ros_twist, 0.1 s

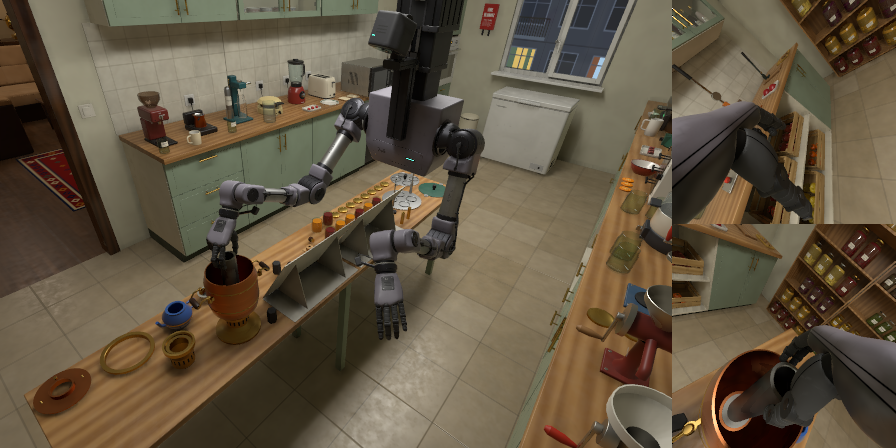R 678 -248 341, 0 2 -100, 93 36 0, 64, tips 15 7 124, 24 87 125, 5 86 125, -11 40 66, -27 37 60. L 540 286 319, 4 25 -97, -83 -53 -17, 96, tips 15 12 123, 26 -105 124, 5 -106 125, -16 -106 122, -40 -102 103. Base. Camera 1188 607 1117, -65 -52 -55, -64 77 4

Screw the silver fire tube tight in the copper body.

right_twist: {linear: {x: 0.000, y: -0.008, z: -0.001}, angular: {x: -0.06, y: 0.00, z: 0.00}}
right_gripper: {position: 0.060}
right_thumb: {thumb_x: -0.001, thumb_y: 0.024, thumb_z: 0.000}
right_index: {index_x: 0.000, index_y: 0.000, index_z: 0.000}
right_middle: {middle_x: 0.000, middle_y: 0.000, middle_z: 0.000}
right_ring: {ring_x: 0.000, ring_y: 0.000, ring_z: 0.000}
right_little: {little_x: 0.000, little_y: 0.000, little_z: 0.000}
left_twist: {linear: {x: 0.000, y: 0.000, z: 0.000}, angular: {x: 0.00, y: 0.00, z: 0.00}}
left_gripper: {position: 0.096}
left_thumb: {thumb_x: 0.000, thumb_y: 0.000, thumb_z: 0.000}
left_index: {index_x: 0.000, index_y: 0.000, index_z: 0.000}
left_middle: {middle_x: 0.000, middle_y: 0.000, middle_z: 0.000}
left_ring: {ring_x: 0.000, ring_y: 0.000, ring_z: 0.000}
left_little: {little_x: 0.000, little_y: 0.000, little_z: 0.000}
cmd_vel: {linear: {x: 0.000, y: 0.000}, angular: {z: 0.00}}
